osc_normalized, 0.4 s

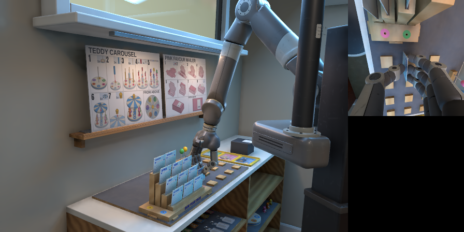R 467 202 70, 13 10 -99, 77 62 16, 3, tips 0 -14 176, 30 11 178, 0 12 178, -30 11 178. Base. Camera -671 697 478, 94 -30 -14, -30 -95 3

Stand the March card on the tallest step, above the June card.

[-0.009, -0.005, 0.020, -0.010, 0.006, -0.001, 1.00, 0.000, 0.024, -0.011, 0.000, -0.002, 0.002, 0.000, -0.009, -0.002, 0.000, -0.001, 0.001, 0.000, 0.000, 0.000]
